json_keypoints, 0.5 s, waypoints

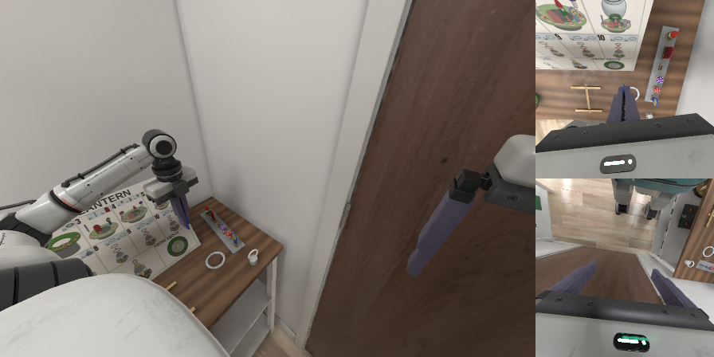R 368 -70 376, 0 0 -100, 0 100 0, 128. L 286 525 172, 0 0 -100, 99 16 0, 3. Base. Head 40 32. Camera 140 58 589, 65 55 -53, 64 -77 0
{"right": {"points": [367.7, -70.2, 495.7, 367.4, -144.1, 375.6, 367.6, 3.9, 375.8]}, "left": {"points": [286.5, 525.0, 291.6, 297.4, 526.6, 171.5, 274.5, 523.0, 171.7]}, "base": [0.0, 0.0, 0.000], "head": [0.698, 0.559]}

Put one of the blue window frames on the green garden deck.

{"right": {"points": [366.2, -70.3, 496.2, 366.1, -144.1, 376.2, 366.3, 3.9, 376.3]}, "left": {"points": [285.2, 525.0, 292.0, 294.8, 526.4, 172.0, 275.0, 523.2, 172.0]}, "base": [-45.1, 0.0, 0.000], "head": [0.697, 0.559]}
